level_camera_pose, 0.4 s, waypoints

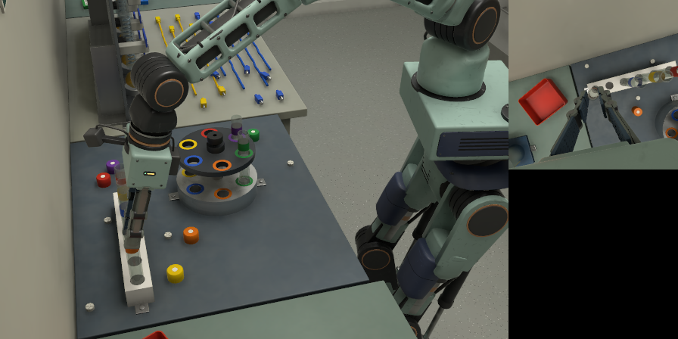R -208 697 770, -25 97 -7, -25 0 97, 23. Camera 853, 0 59 80, 100 1 0
R448674443475597493475500597023

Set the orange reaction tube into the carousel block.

R449661444475597494475500597000
